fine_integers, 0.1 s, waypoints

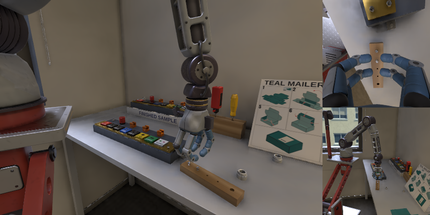R 123 -447 63, 1 0 -100, 27 -96 0, 17, tips 18 -16 130, 18 17 130, -18 15 130, -18 -16 130. Camera -221 -188 324, 88 -39 -25, -41 -91 -1
12253,-44661,6297,31102,4229,131,1697,1832,-1645,13036,1842,1652,13050,-1842,1517,12998,-1842,-1566,13036

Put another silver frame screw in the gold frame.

9648,-45624,5146,30805,6071,70,1736,1831,-1594,13055,1842,1693,13044,-1842,1499,12992,-1842,-1593,13050
